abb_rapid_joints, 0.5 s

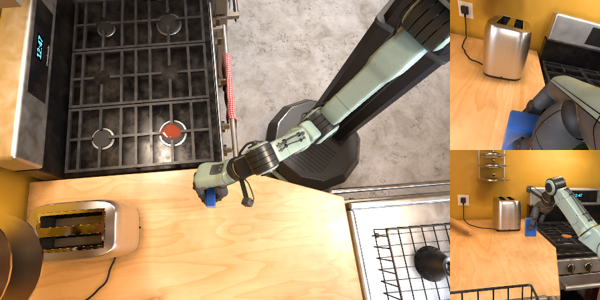R joints 13 28 106 -16 -95 50, 712 -174 96, 32 17 -93, 46 -89 0, 5, tips 18 37 148, 31 60 150, 8 63 150, -13 50 71. Torso joints 649. Camera 755 -66 1009, -20 -18 -96, -65 76 0
MoveAbsJ [13.0,28.3,105.7,-15.7,-94.6,50.0], vmax, fine, tool0;
g_MoveTo 5.3;
Set_thumb [18.5,37.1,148.2];
Set_index [31.2,60.4,150.3];
Set_middle [7.6,62.6,149.9];
Set_ring [-13.2,49.5,70.6];
Set_torso [649.3];

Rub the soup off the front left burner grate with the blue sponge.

MoveAbsJ [21.8,26.8,108.5,-20.9,-97.6,54.0], vmax, fine, tool0;
g_MoveTo 0.0;
Set_thumb [21.4,59.1,142.2];
Set_index [27.5,48.6,145.5];
Set_middle [6.8,52.1,144.8];
Set_ring [-14.2,51.6,67.2];
